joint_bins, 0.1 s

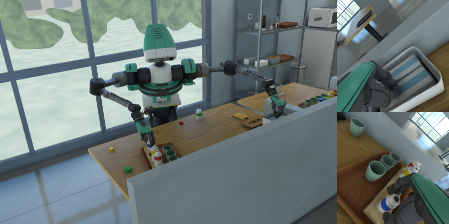R joints 111 50 -109 101 66 -40 40, 617 -141 71, 7 4 -100, 91 41 8, 39, tips 15 20 124, 23 74 125, 7 74 125, -10 40 66, -21 39 60. L joints 83 95 -79 72 93 -45 2, 466 704 86, -1 0 -100, -91 -42 0, 0, tips 15 -43 123, 23 -50 125, 6 -49 125, -10 -43 56, -22 -42 51. Torso joints 162. Base. Camera 2165 -190 913, -92 10 -39, 13 99 -6

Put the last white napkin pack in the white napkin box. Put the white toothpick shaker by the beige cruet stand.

128 128 128 128 128 128 128 103 128 128 128 128 128 128 128 128 128 128 128 128 128 128 128 129 123 130 122 128 126 126 0 128 128 128 128 128 128 128 128 128 128 128 128 128 128 128 128 128 128 128
